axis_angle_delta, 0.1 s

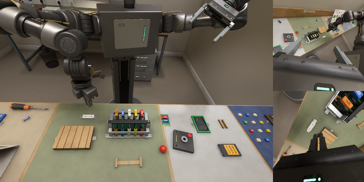R 458 -293 162, 0 -1 -100, 82 57 -1, 8. L 452 199 471, 26 -77 -58, -79 -51 33, 110. Base. Camera 873 -222 639, -66 26 -71, 29 95 7

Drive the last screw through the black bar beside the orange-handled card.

right position: 4.1 3.7 0.0; rotation: 0.08 -0.12 0.99 5.0; gripper: 0.0
left position: -0.1 -0.1 0.0
base: 0.0 0.0 0.0
